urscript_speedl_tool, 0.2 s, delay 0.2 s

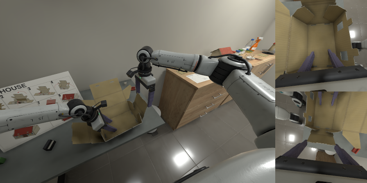R 35 390 409, 1 100 1, -49 0 87, 122. L -158 523 302, 34 91 23, 57 0 -82, 60. Base. Camera 541, 0 64 77, 100 0 0

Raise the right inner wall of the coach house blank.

speedl(in_tool([0.169, -0.002, 0.004, 0.00, 0.00, 0.00]), a=5) # right
rq_move(25) # right
speedl(in_tool([0.000, 0.000, 0.000, 0.00, 0.00, 0.00]), a=5) # left
rq_move(135) # left
set_base([0.000, 0.000, 0.00])
